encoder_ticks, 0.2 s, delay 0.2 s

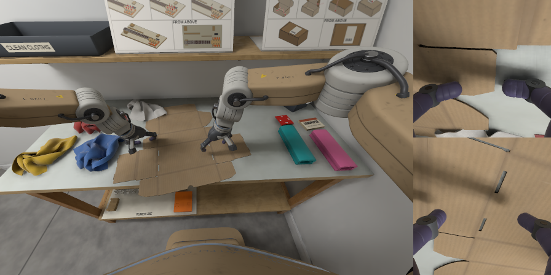R joints 100 4 -107 81 -66 -1 54, 463 -56 843, 21 11 -97, -42 91 2, 79, tips 0 -48 146, 0 48 146. L joints 100 32 -121 89 -47 -11 68, 533 262 804, 40 -6 -92, -18 97 -14, 39, tips 0 28 130, 0 -28 130. Torso joints 442. Base. Head -3 49. Camera 106 -3 1308, 65 -3 -76, -5 -100 0
3187,2088,834,2975,1296,2041,2667,79,0,-48,146,0,48,146,3185,2407,669,3056,1509,1926,2825,39,0,28,130,0,-28,130,442,0,0,2048,2015,2603

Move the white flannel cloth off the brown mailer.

3187,2088,833,2974,1296,2041,2667,79,0,-48,146,0,47,146,3181,2394,674,3050,1504,1924,2833,40,0,29,130,0,-29,131,442,0,0,2048,2014,2603
